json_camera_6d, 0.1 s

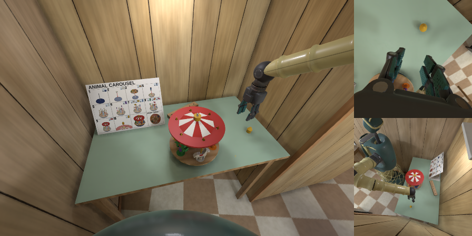R 368 -24 752, -1 73 68, 47 60 -64, 49. Base. Head 3 43. Camera 674, 0 -73 -68
{"arm": {"position": [0.368, -0.024, 0.752], "rotation": [0.881, -0.312, 0.357, 0.474, 0.602, -0.643], "gripper": 0.049}, "base": [0.000, 0.000, 0.000], "head": [0.047, 0.749]}

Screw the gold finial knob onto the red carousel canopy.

{"arm": {"position": [0.414, -0.010, 0.787], "rotation": [0.885, -0.312, 0.346, 0.466, 0.602, -0.648], "gripper": 0.049}, "base": [0.000, 0.000, 0.000], "head": [0.048, 0.750]}
